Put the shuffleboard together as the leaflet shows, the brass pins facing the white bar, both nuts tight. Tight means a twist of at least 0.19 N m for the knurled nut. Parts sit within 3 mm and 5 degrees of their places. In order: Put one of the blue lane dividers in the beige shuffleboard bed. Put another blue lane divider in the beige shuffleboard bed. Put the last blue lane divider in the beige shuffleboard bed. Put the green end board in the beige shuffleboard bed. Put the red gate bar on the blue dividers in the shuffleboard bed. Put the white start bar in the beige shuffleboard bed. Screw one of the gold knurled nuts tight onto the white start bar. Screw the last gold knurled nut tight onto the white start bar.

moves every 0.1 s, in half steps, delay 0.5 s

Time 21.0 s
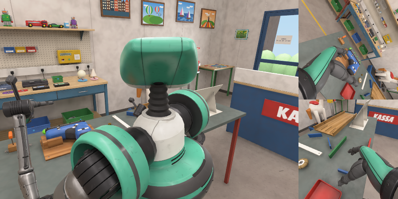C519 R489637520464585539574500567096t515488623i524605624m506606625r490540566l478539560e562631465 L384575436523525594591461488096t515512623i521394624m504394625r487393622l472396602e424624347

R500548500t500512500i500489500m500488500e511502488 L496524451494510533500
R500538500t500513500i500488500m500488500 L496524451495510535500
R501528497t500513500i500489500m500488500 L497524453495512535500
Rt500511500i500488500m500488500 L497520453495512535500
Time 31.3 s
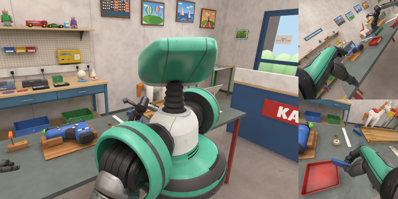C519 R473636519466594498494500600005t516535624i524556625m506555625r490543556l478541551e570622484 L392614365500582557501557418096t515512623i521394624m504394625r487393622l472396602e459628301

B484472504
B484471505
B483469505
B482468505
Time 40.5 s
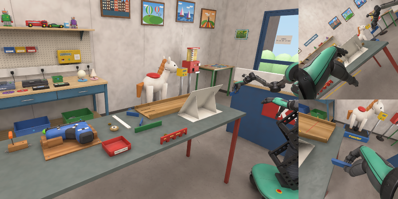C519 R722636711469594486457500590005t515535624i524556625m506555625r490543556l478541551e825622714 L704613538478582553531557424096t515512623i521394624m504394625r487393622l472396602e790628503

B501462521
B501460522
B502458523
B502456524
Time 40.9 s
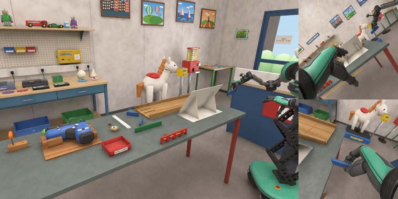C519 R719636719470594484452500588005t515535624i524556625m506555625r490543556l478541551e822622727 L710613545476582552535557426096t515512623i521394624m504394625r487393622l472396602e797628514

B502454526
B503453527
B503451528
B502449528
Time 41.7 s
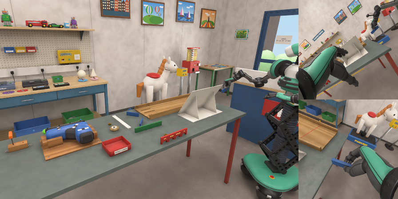C519 R708636740472594480440500580005t515535624i524556625m506555625r490543556l478541551e810622762 L724613566468582548545557432096t515512623i521394624m504394625r487393622l472396602e815628548

B503441533
B503440533
B503439534
B504439534
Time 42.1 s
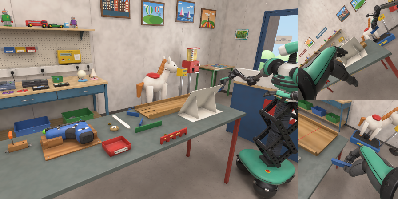C519 R700636752474594477433500574005t515535624i524556625m506555625r490543556l478541551e799622783 L732613581464582545551557436096t515512623i521394624m504394625r487393622l472396602e823628570

B504438535
B504437535
B503436536
B503435536
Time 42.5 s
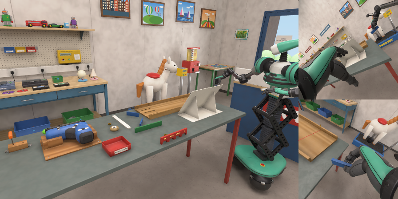C519 R689636765477594475426500567005t515535624i524556625m506555625r490543556l478541551e785622805 L739613598460582541557557441096t515512623i521394624m504394625r487393622l472396602e831628596

B504434536
B504434536
B504434537
B504434537
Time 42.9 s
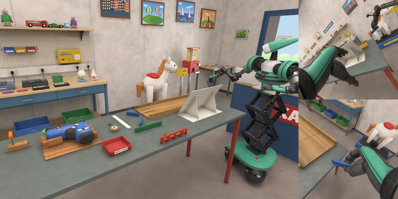C519 R677636777480594473419500559005t515535624i524556625m506555625r490543556l478541551e768622827 L743613616456582536563557448096t515512623i521394624m504394625r487393622l472396602e835628624

B504434537
B503434537
B504434537
B504434537
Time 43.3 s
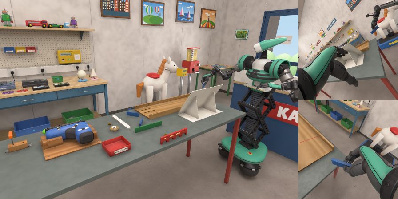C519 R663636789483594470413500550005t515535624i524556625m506555625r490543556l478541551e748622848 L747613636452582531569557455096t515512623i521394624m504394625r487393622l472396602e837628654

B504434537
B503435536
B504436536
B504436536
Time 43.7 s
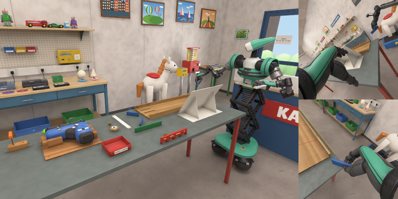C519 R647636798486594469408500540005t515535624i524556625m506555625r490543556l478541551e725622867 L748613656449582526573557463096t515512623i521394624m504394625r487393622l472396602e836628684

B503436535
B503437535
B504438535
B503439534
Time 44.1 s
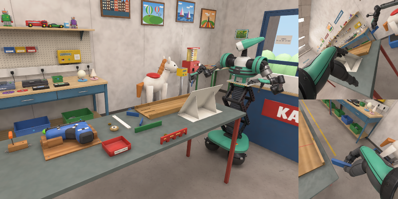C519 R631636806490594467404500529005t515535624i524556625m506555625r490543556l478541551e701622883 L747613676446582520577557472096t515512623i521394624m504394625r487393622l472396602e831628713

B503441533
B503442532
B503443532
B503444531
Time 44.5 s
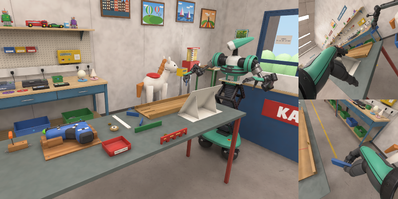C519 R614636812493594466402500519005t515535624i524556625m506555625r490543556l478541551e675622896 L744613695445582514580557480096t515512623i521394624m504394625r487393622l472396602e823628741

B503445530
B503447529
B503449529
B502450528
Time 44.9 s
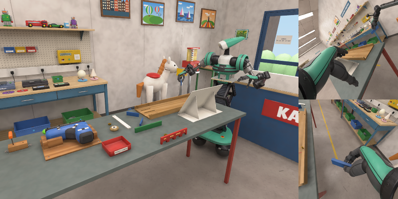C519 R598636816497594466400500509005t515535624i524556625m506555625r490543556l478541551e650622906 L739613712443582508581557488096t515512623i521394624m504394625r487393622l472396602e813628767

B502452527
B502454525
B502456524
B502458524
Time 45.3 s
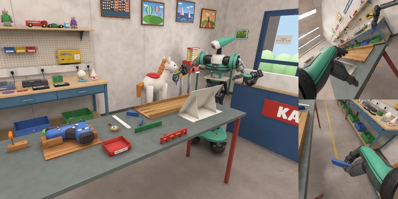C519 R583636818500594466400500500005t515535624i524556625m506555625r490543556l478541551e626622912 L732613728443582503582557496096t515512623i521394624m504394625r487393622l472396602e801628789

B502460523
Rt499511496i498493498m500494497 B501462521
B501464520
B502466519
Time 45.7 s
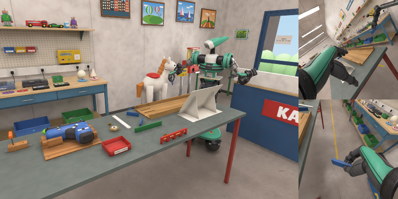C519 R570636819503594466400500492005t515535624i524556625m506555625r490543556l478541551e605622916 L726613741443582498582557502096t515512623i521394624m504394625r487393622l472396602e790628808

B502469517
B501471516
B501473515
B501476513
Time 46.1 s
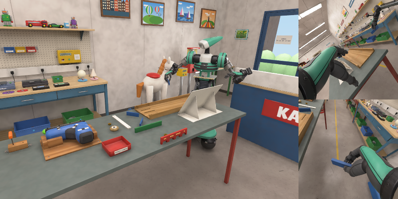C519 R559636818505594466401500485005t515535624i523555625m506555625r490543556l478541551e587622918 L720613751443582495582557508096t515512623i521394624m504394625r487393622l472396602e779628823

B500479512
Rt501512497i499495498 B500481511
B501483509
B501486508
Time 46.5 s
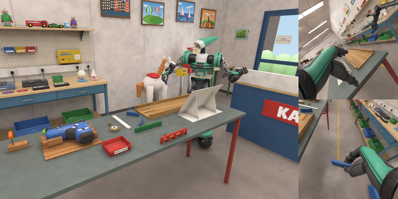C519 R550636817507594466402500480005t514534624i523555625m506555625r490543556l478541551e573622919 L715613759444582492581557512096t515512623i521394624m504394625r487393622l472396602e769628834

B500488507
B500491505
B500493503
B500496502
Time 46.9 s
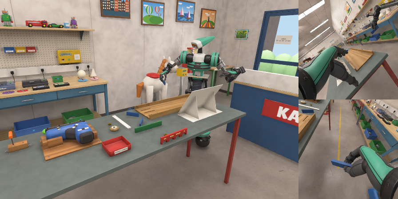C519 R545636817508594467403500476005t514534624i523555625m506555625r490543556l478541551e563622919 L711613764444582490581557515096t515512623i521394624m504394625r487393622l472396602e762628841

hold
B501497502
B503493505
B505488509
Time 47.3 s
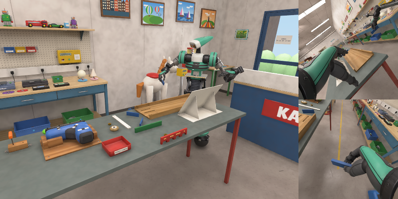C519 R542636816509594467403500475005t514535624i523555625m506555625r490543556l478541551e558622919 L709613767444582489580557516096t515512623i521394624m504394625r487393622l472396602e758628845

B507483512
B508478516
B510474519
B512469523
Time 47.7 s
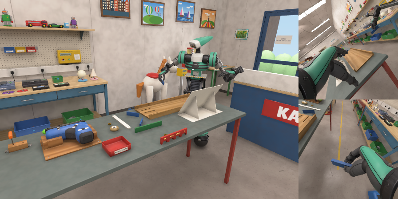C519 R541636816508594467403499474005t514535624i523555625m506555625r490543556l478541551e556622919 L709614767444582488580557517096t515512623i521394624m504394625r487393622l472396602e757628846

B514465526
Rt502512496 B516461529
B518457531
B519453534
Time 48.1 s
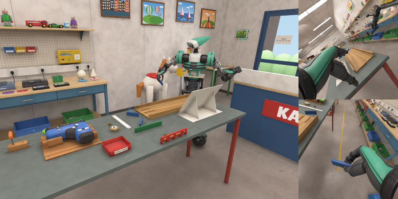C519 R536636811510594467405500470005t514535624i523555625m506555625r490543556l478541551e548622915 L705613769445582486580557520096t515512623i521394624m504394625r487393622l472396602e751628850

B520450537
B522447540
B524444542
B525441543
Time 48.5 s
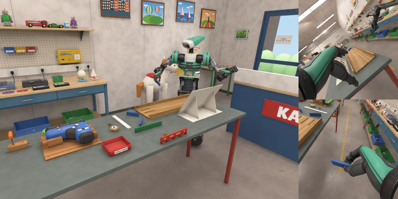C519 R527636803512594468407499463005t515535624i523555625m506555625r490543556l478541551e530622906 L699613773446582482578557526096t515512623i521394624m504394625r487393622l472396602e738628857

B526438545
B526436547
B527435548
B528434549
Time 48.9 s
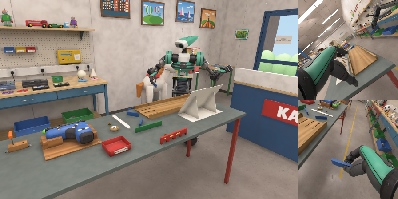C519 R515636788516594469412500453005t515535624i523555625m506555625r490543556l478541551e506622891 L689613778448582476575557534096t515512623i521394624m504394625r487393622l472396602e719628865

B529433550
B529432550
B529431550
B529431550
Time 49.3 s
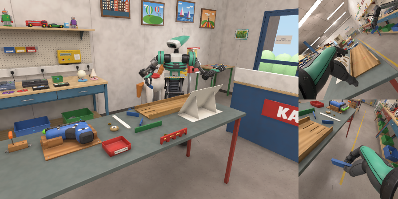C519 R500636765520594472420500440005t515535624i523555625m506555625r490543556l478541551e479622869 L674613782452582468568557545096t515512623i521394624m504394625r487393622l472396602e693628872

B529432551
B529433550
B528433549
B528434548
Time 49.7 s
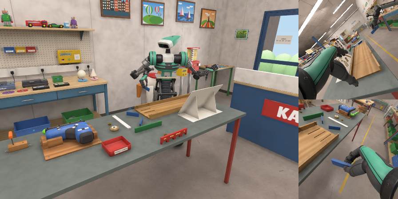C519 R490636741524594476430500429005t515535624i523555625m506555625r490543556l478541551e454622840 L659613783458582462561557555096t515512623i521394624m504394625r487393622l472396602e665628876

B527436547
B526439546
B525441544
B524443542
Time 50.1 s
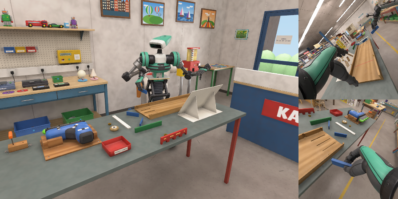C519 R483636715528594480442500419005t515535624i523555625m506555625r490543556l478541551e432622808 L643613783464582456552557564096t515512623i521394624m504394625r487393622l472396602e635628875

B522446540
B521449537
B519452535
B517456532
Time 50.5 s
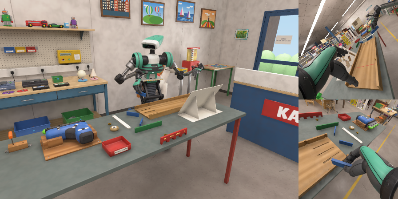C519 R480636690530594484454500411005t515535624i523555625m506555625r490543556l478541551e416622775 L629613780471582451542557571096t515512623i521394624m504394625r487393622l472396602e608628871

B516460529
B515464526
B513468524
B511473520
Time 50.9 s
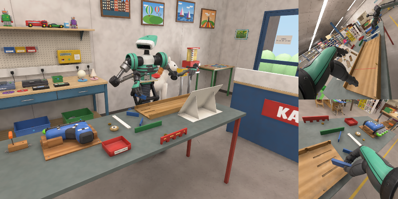C519 R480636670532594488464500407005t515535624i523555625m506555625r490543556l478541551e407622745 L618613777477582448533557575096t515512623i521394624m504394625r487393622l472396602e585628863

B509477517
B507482513
B505487510
B503491506
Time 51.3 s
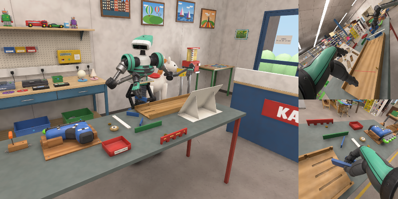C519 R482636655533594490473500404005t515535624i523555625m506555625r490543556l478541551e402622722 L610613773481582446527557578096t515512623i521394624m504394625r487393622l472396602e569628856

hold
hold
hold
hold
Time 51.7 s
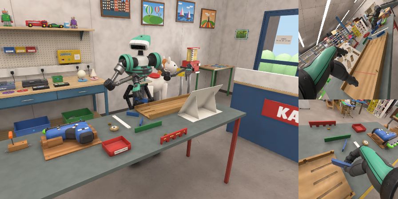C519 R484636646533594492477500403005t515535624i523555625m506555625r490543556l478541551e401622709 L606613771484582445523557579096t515512623i521394624m504394625r487393622l472396602e560628852

hold
hold
R508504498500494500500
R516510497502488499500
